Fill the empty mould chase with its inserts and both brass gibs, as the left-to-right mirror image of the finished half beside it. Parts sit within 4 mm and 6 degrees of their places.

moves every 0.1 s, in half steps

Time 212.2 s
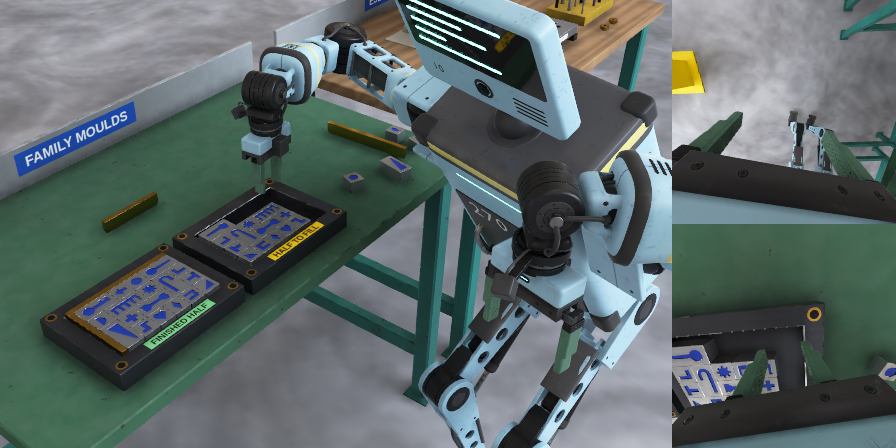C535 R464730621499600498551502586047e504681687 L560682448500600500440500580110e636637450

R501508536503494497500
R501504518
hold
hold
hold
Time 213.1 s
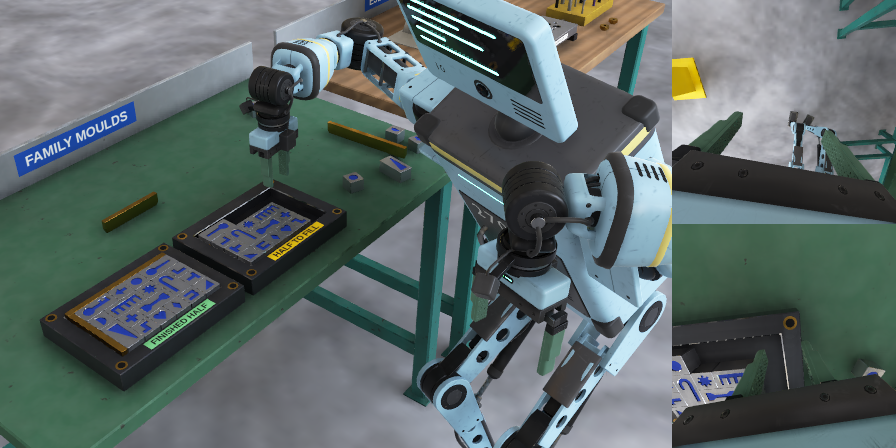C535 R469731628500600499554501584047e514680690 L553682446500600500445500584110e632637445

B509525456
B510529448
B511531443
B512533439
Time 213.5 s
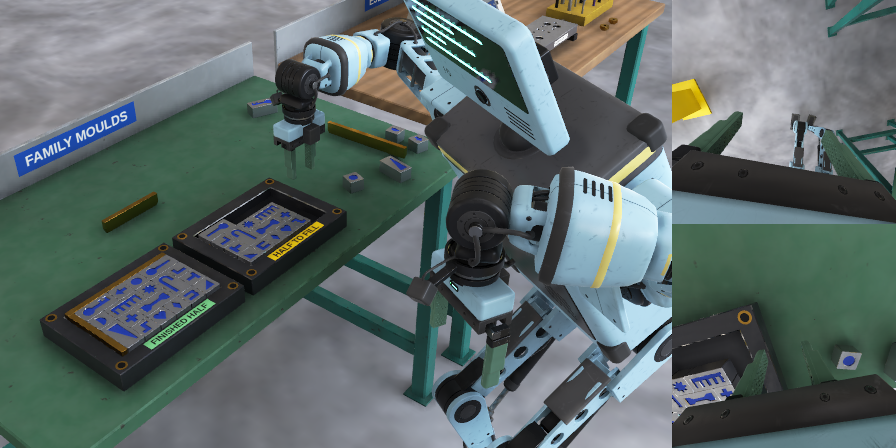C535 R483731635500600499567501574047e535680689 L536682442500600500460500591110e614637430

B513534438
B513534439
B512532442
B510529447
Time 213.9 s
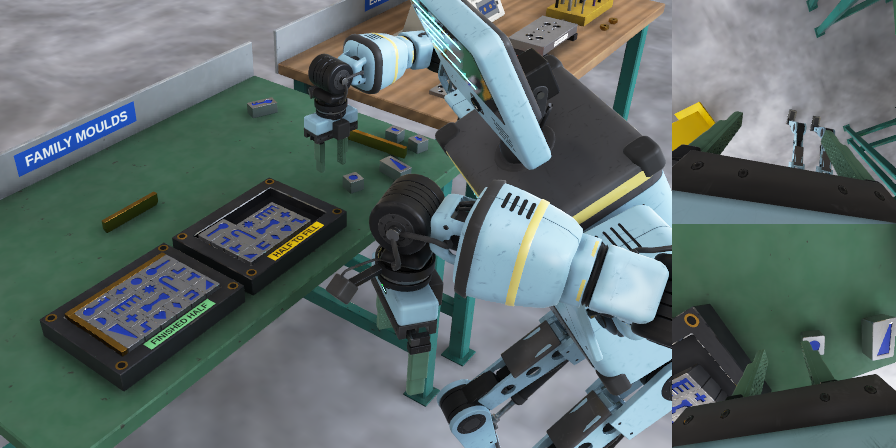C535 R499731641500600499580501560047e561680684 L516682441500600500477500597110e590637414

B509525453
B507521461
B505516471
B503510482
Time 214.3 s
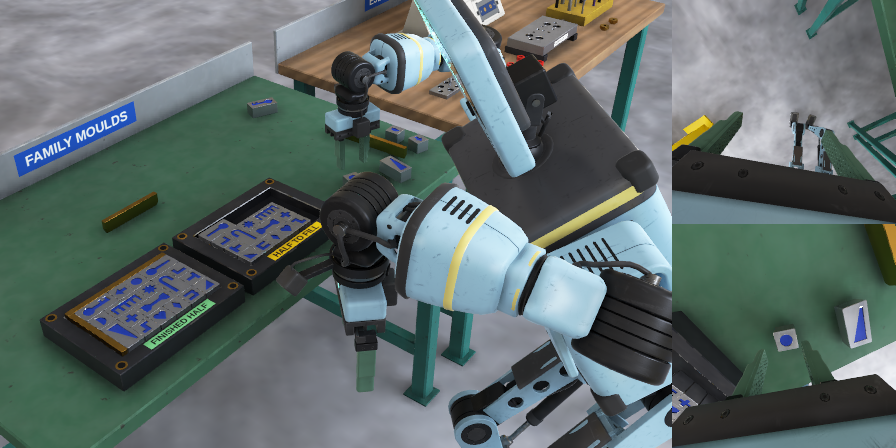C535 R508731643500600499585501552047e577680679 L505682443500600500487500599110e573637407

B502504492
hold
hold
hold
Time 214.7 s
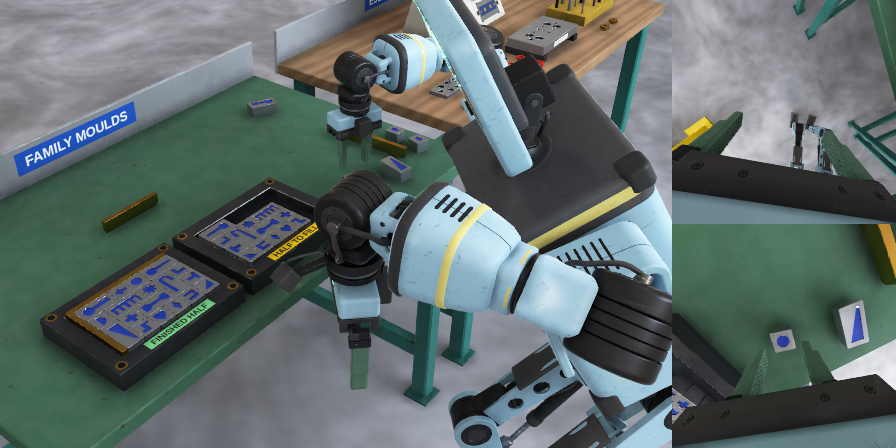C535 R509731644500600499586501551047e579680678 L503682443500600500489500599110e571637407

hold
hold
hold
R500510500
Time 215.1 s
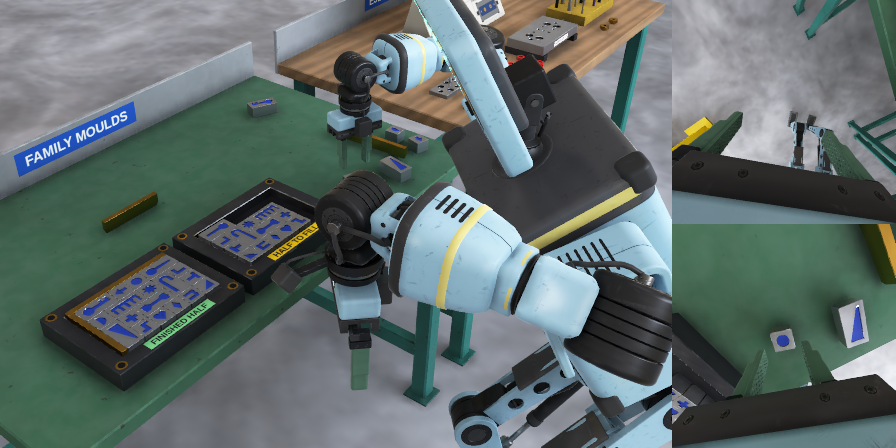C535 R509731644500600499586501551047e579680678 L504682443500600500489500599110e571637407

R500520500500498500500
R497526501
R497530501
R499532502502500501500
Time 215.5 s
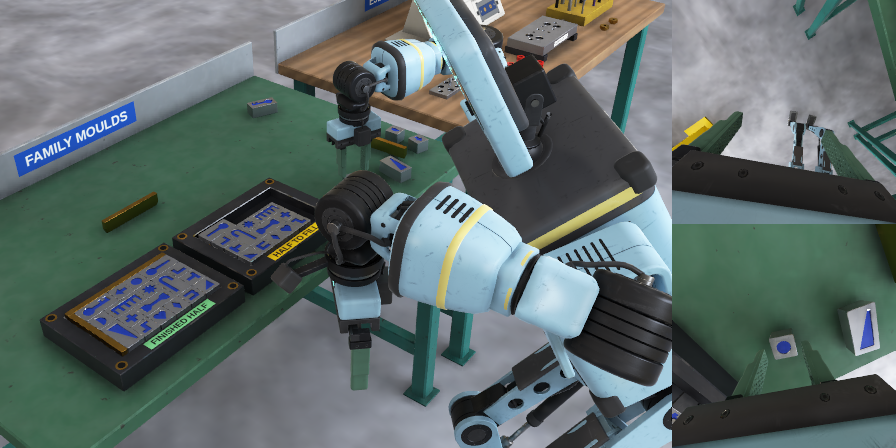C535 R509736644500600499586501551047e579680678 L504682443500600500489500599110e571637407

R500530500
R500522500
R500512500500500500460
R500504500500500500460
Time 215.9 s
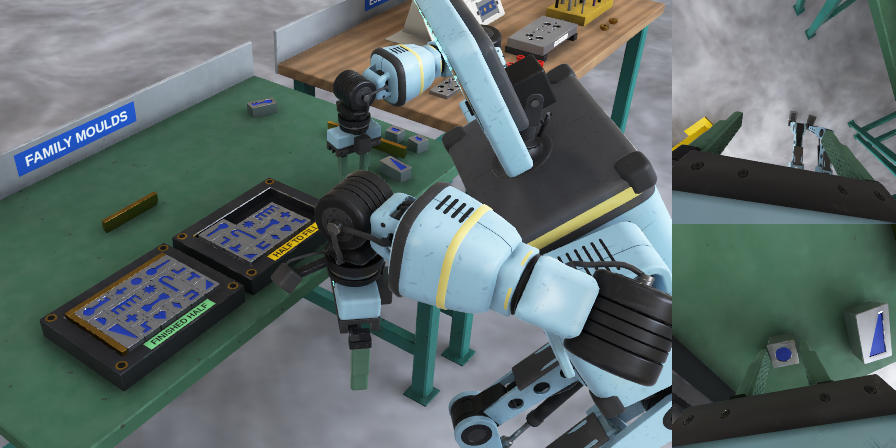C535 R509741644500600500586500551042e578680678 L504682443500600500489500599110e571637407

R500500500500500500460
R500500500500500500490
R500498500500500500490
R500484500500500500490
R500466500
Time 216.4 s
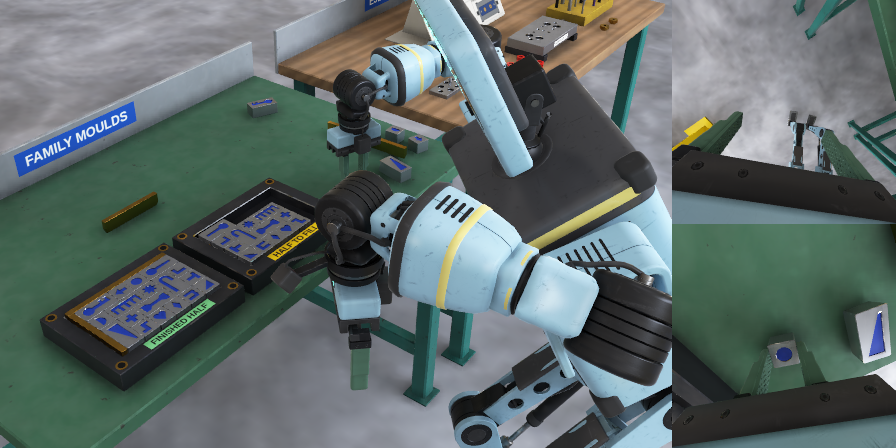C535 R509741644500600500586500551035e578680678 L504682443500600500489500599110e571637407

R494444495499496502500
R484428486500492500500
R457436468500490500500
R430456451500488500500
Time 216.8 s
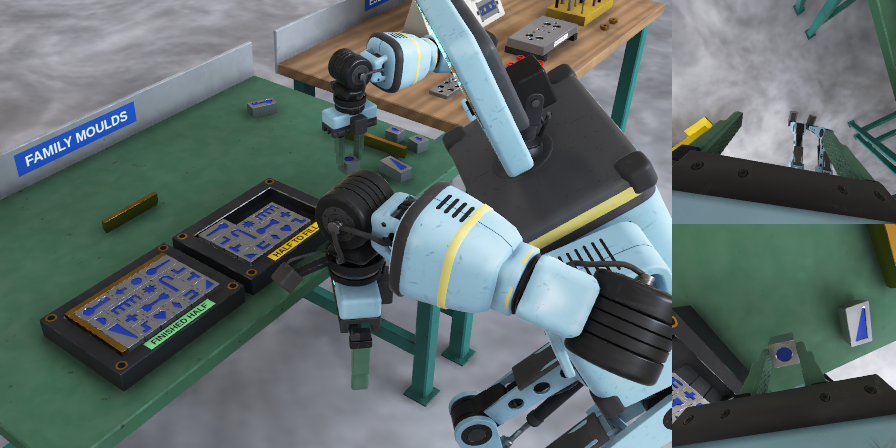C535 R505727640499600500583501556035e572682678 L504682443500600500489500599110e571637407

R415478440500486500500
R413490435500488500500
R413494435500488500500e384534457
R413498435500486500500e393522450
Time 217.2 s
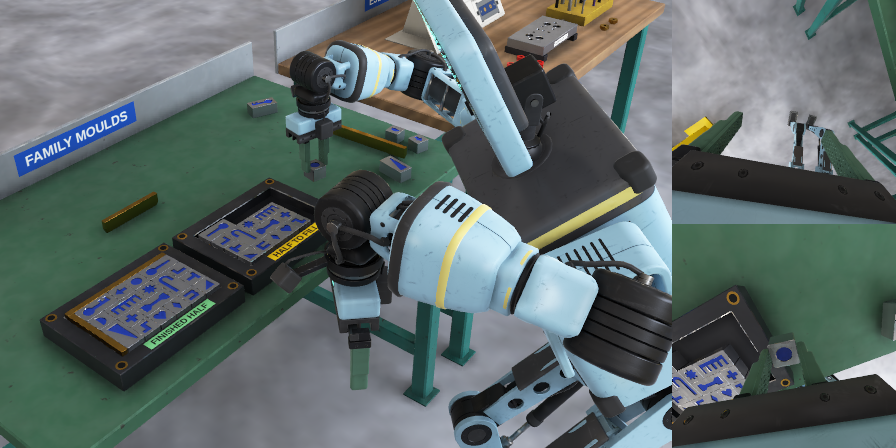C535 R488724628500600499578501563035e545692671 L503682443500600500489500599110e571637407

R414500437500486500500e406518447
R414502437500486500500e414502444
R412504437499486502500e420488440
R416504438501488503500e426484436
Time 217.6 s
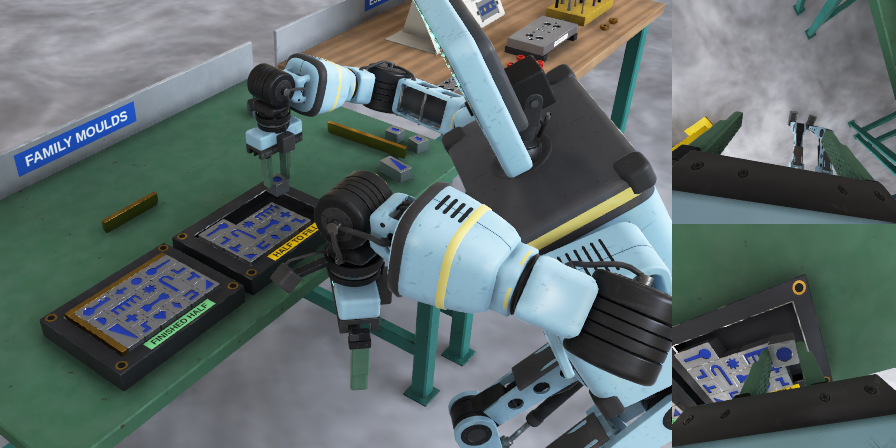C535 R466724613501600499570500572035e525693658 L503682443500600500489500599110e571637407

R424506444501488503500e439492440
R434506453499488502500e450494445
R453504468499490502500e464498458
R470502480499494502500e479500473
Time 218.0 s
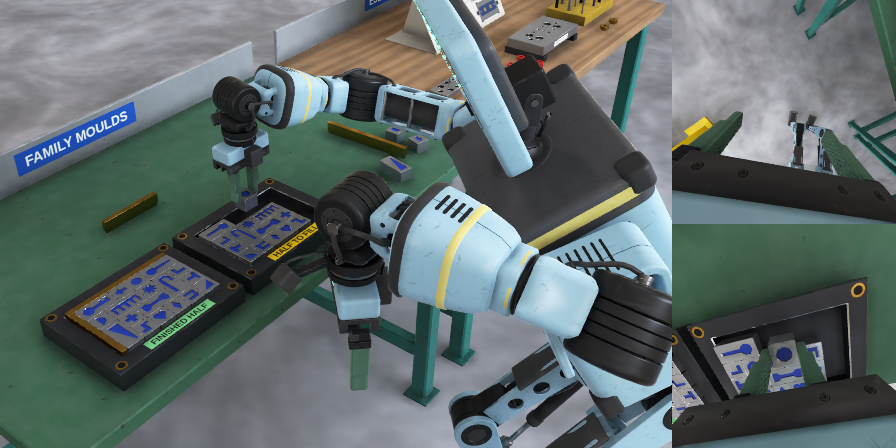C535 R452725602500600500563500578035e513691646 L503682443500600500489500599110e571637407

R486500492
R496500498500498500500
hold
hold
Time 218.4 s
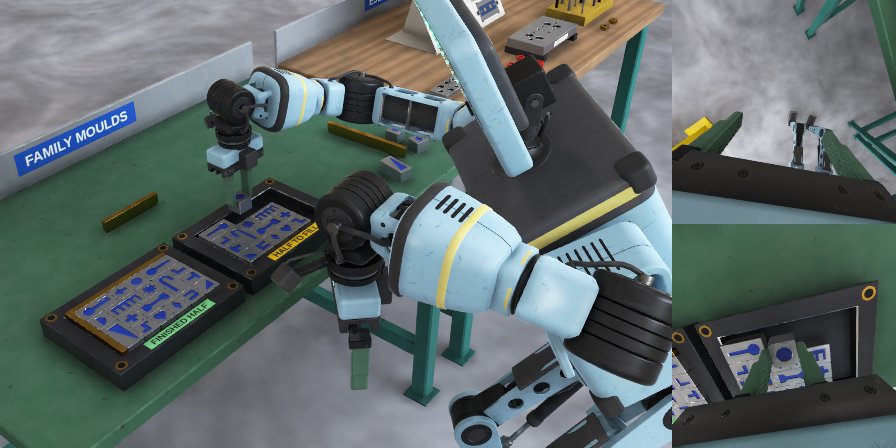C535 R450726601500600499562500579035e512691644 L504682443500600500489500599110e571637407

R499508502
R499520502
R499530502
R500536500
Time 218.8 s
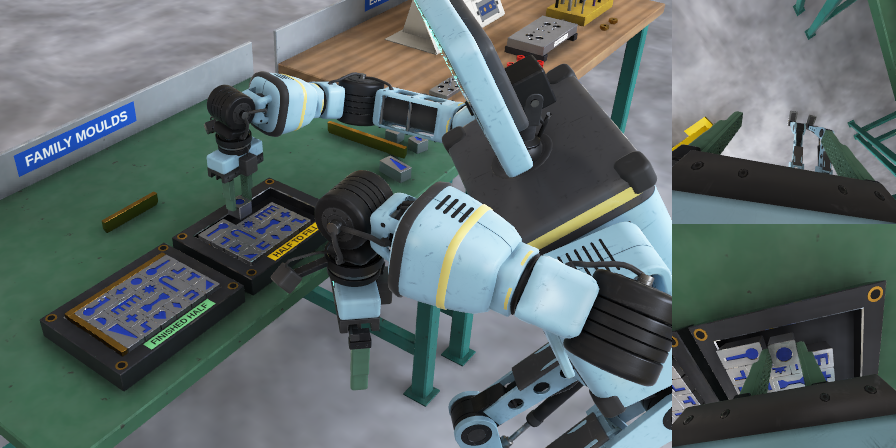C535 R450730601500600499562501579035e512693645 L504682443500600500489500599110e571637407

R503532499
R505522498
R506512496
R503506497
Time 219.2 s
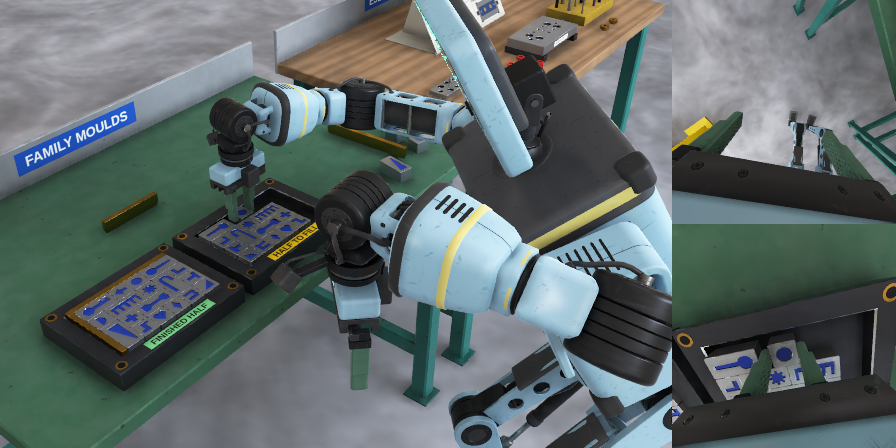C535 R451735601500600499562501579035e513696645 L504682443500600500489500599110e571637407

R501502498
R501502498500500500510
R501500498500500500508
hold
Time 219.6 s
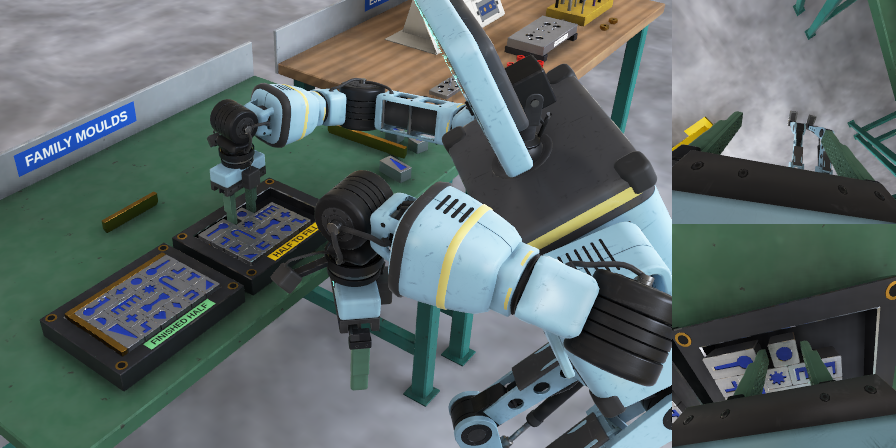C535 R451736600500600499562501578044e513696645 L504682443500600500489500599110e571637407

hold
R500500500499500502500
R499496502490500508500
R499494502482500516500
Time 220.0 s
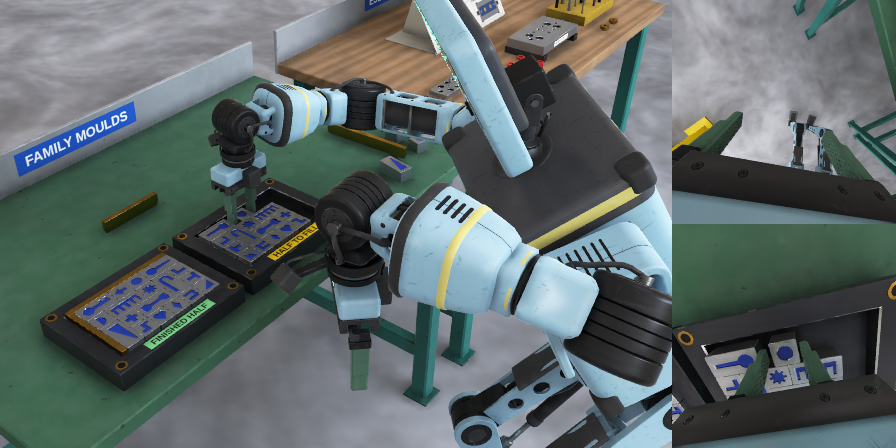C535 R451736600498600498562503578043e514696647 L503682443500600500489500599110e571637407

R501494503479500517500
R498494499484500512500
R490496489490500507500
R484498477
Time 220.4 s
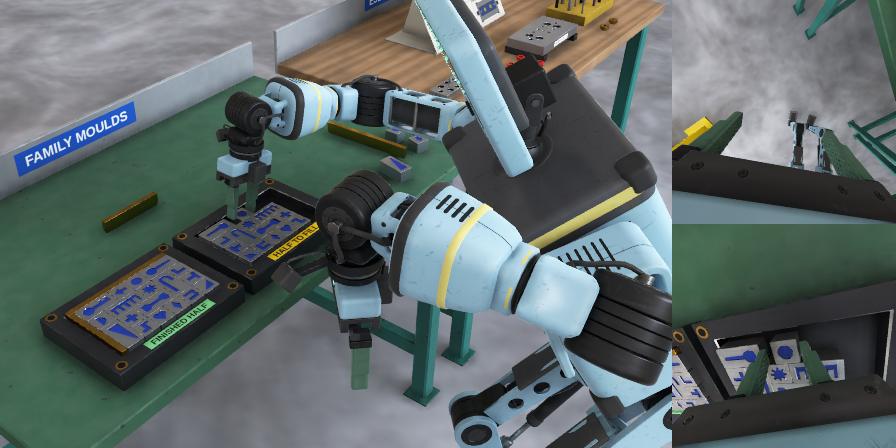C535 R450734600488598485561520577044e519697652 L504682443500600500489500599110e571637407

R486500478
R490500484
R497498497
R503494503
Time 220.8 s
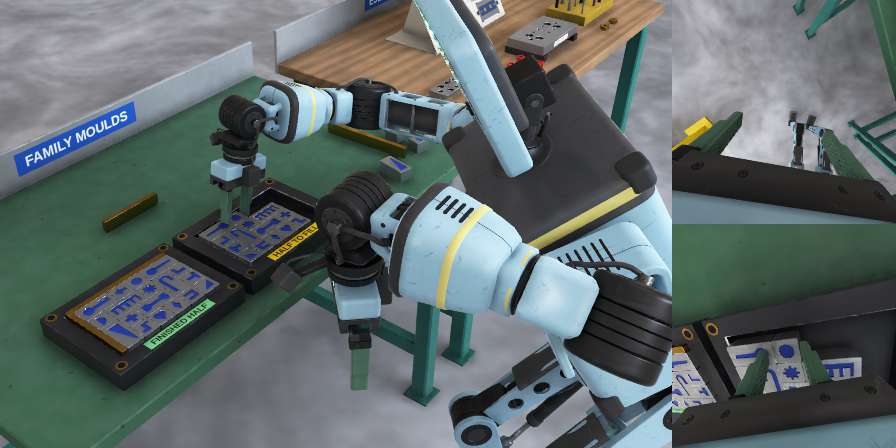C535 R448734596488598484561520577043e516698649 L504682443500600500489500599110e571637407

R503486503503500499500
R504478502506502496500
R515476511504512495500
R531476523500524496540
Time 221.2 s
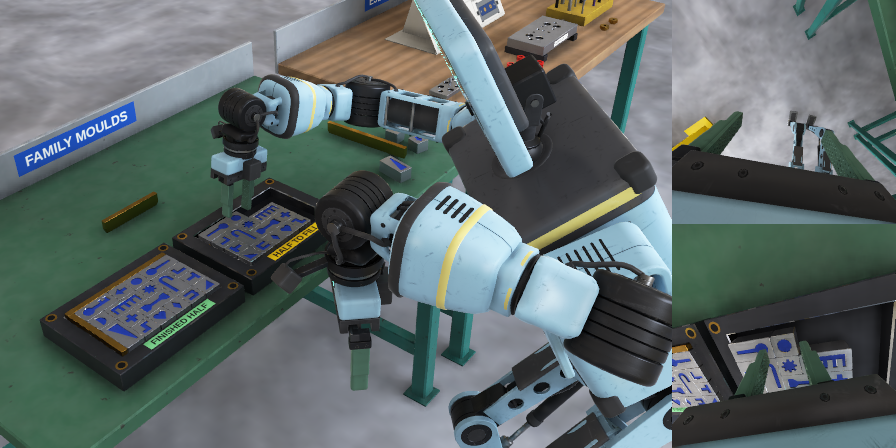C535 R450730598489599487564517575043e516696649 L503682443500600500489500599110e571637407

R554482542497538497500
R574488555497548497500
R586496563497552497500
R591500565497552497500
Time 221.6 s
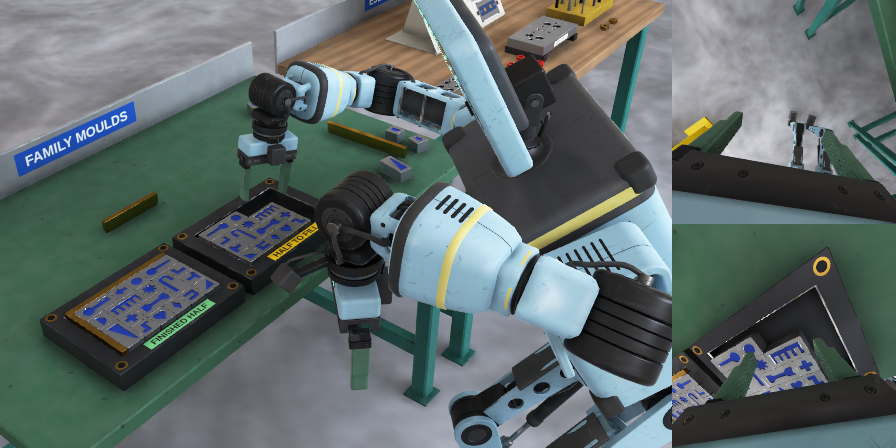C535 R465727609487599489586516549083e530694662 L504682443500600500489500599110e571637407

R594502569496550494500
R594502569497552492500
R594504569499552493500
R592504568499550493500
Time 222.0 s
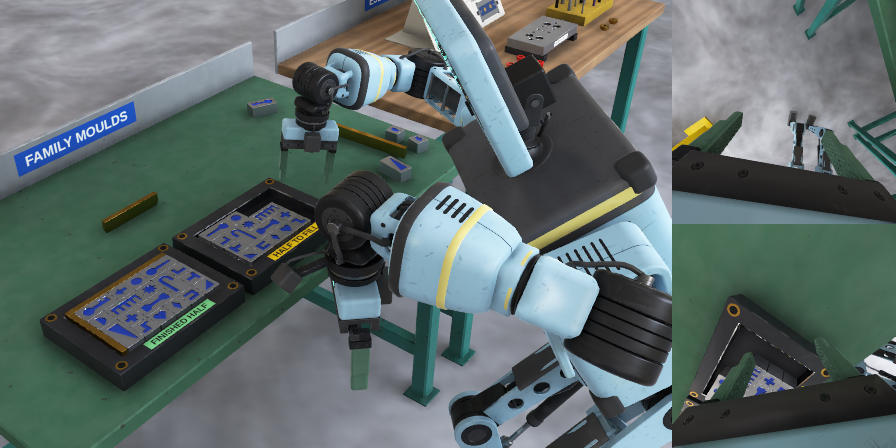C535 R485728624487599493598513512083e552690674 L504682443500600500489500599110e571637407

R594504569497552492500
R595506567499552493500e619460518
R595508567500550491500e617468509
R593508566500550491500e619466499
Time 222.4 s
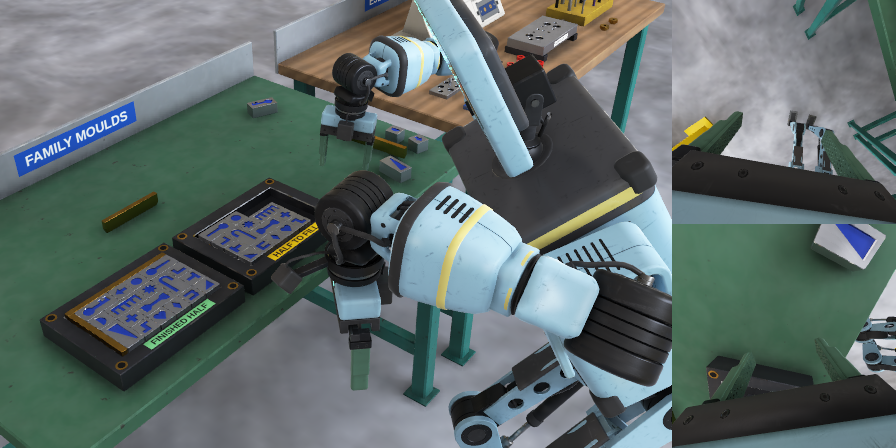C535 R504729637490599496597509478083e579681678 L504682443500600500489500599110e571637407

R592510568500550491500e613466487
R593510566500550491500e608472478
R581508558501548492500
R568508548501546492500
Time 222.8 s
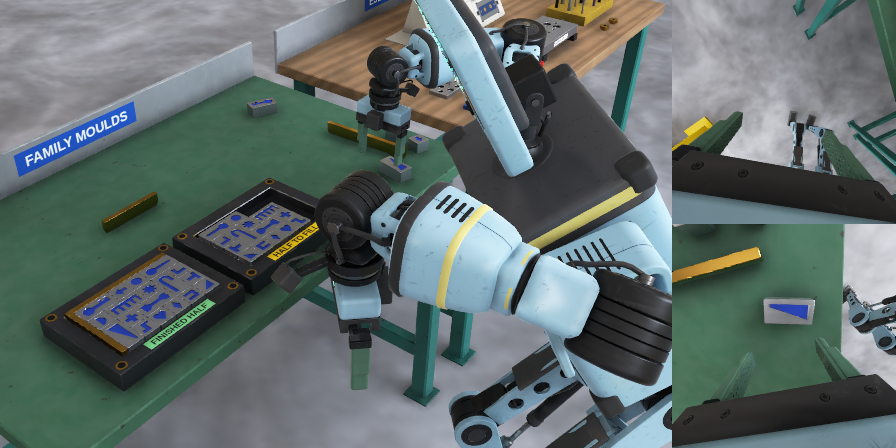C535 R526732653495600499579503439083e603675674 L504682443500600500489500599110e571637407

R550506536501536492500
R531504523501526494500
R515502511
R505500504501504498500
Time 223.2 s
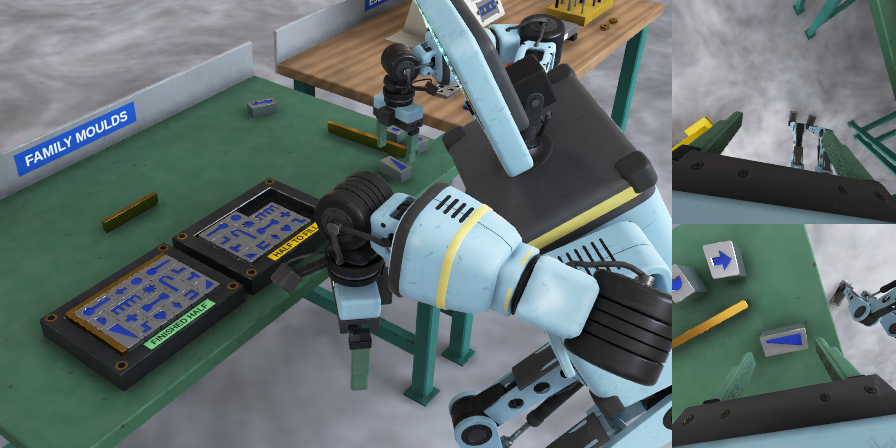C535 R533733658499600499565500424083e610672671 L504682443500600500489500599110e571637407

hold
hold
R501516498
R501530498e499506502
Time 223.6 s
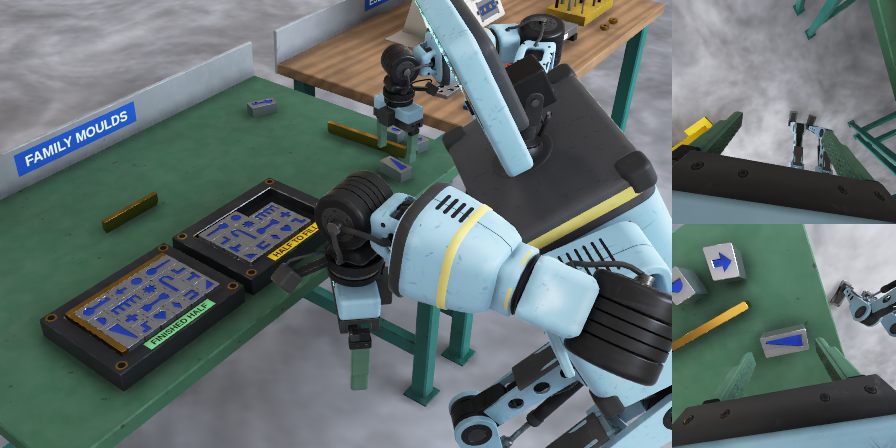C535 R534734658500600500564500423083e610671671 L504682443500600500489500599110e571637407

R501534498e501508503
R500532500
R500522500
R500510500500500500460
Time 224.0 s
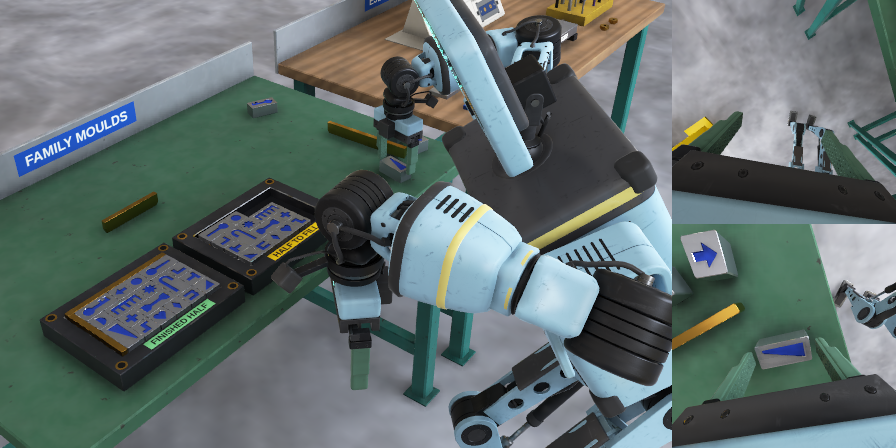C535 R534741658500600499564500423083e609672672 L504682443500600500489500599110e571637407

R500504500500500500460
R500502500500500500460
R500502500500500500490
R500498500500500500490
R500486500500500500490
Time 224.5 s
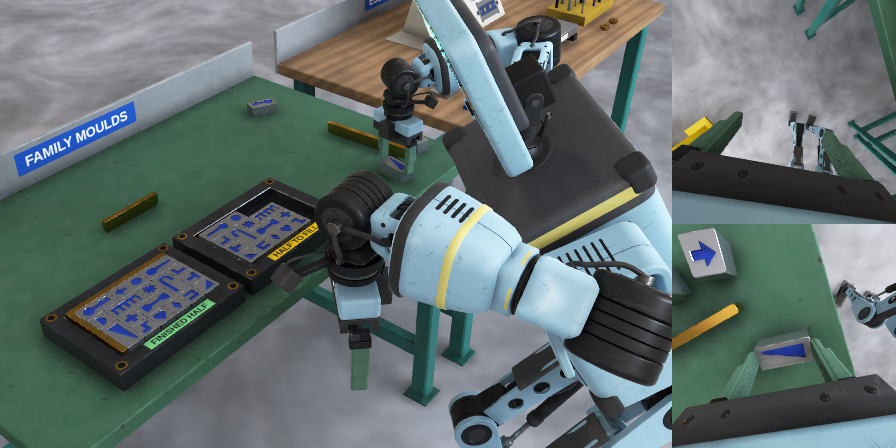C535 R534741658500600500564500423071e609672672 L504682443500600500489500599110e571637407

R500468500500498500500
R497446497500480500500
R491432491500458500500e497506503
R474440480499436502500e473516512
